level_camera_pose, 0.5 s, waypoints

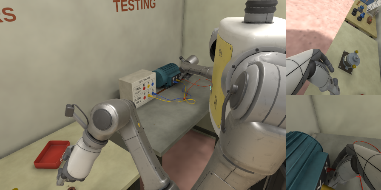R 284 603 1477, -52 82 24, 68 22 70, 0, tips 18 39 122, 19 60 123, 7 49 68, -11 47 60. L -246 424 422, -63 57 53, 16 -58 80, 9, tips 17 -33 122, 18 -69 123, 7 -47 80, -11 -44 71. Base. Camera 649, -2 45 90, 100 4 0
R571651619448582524568522570000t500500500i500500500m500500500r500500500 L439606355437557553516442580009t500500500i500500500m500500500r500500500 B500500500

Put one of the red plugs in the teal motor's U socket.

Rt503511495i502491496m500500499r500500499 L439606355437557553516442580010i499500500
